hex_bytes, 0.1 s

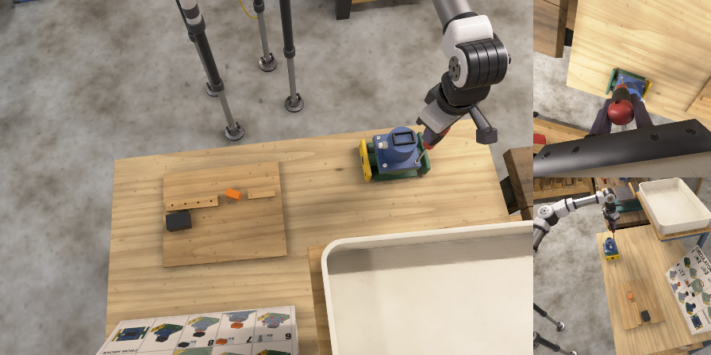R 270 759 357, 2 100 -1, -79 1 -61, 31. Base. Camera 995, -9 94 33, 100 9 0

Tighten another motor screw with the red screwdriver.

7FF7FB801801805ACDCD9800800800
